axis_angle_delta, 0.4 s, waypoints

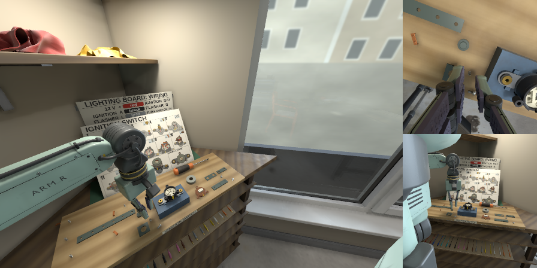R 552 -20 84, 0 0 -100, 43 -90 0, 14. Base. Camera 236 -44 483, 77 -43 -47, -48 -87 0

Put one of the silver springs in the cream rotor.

position: 0.1 0.1 -4.2; rotation: -0.10 0.88 0.47 0.8
base: 0.0 0.0 0.0
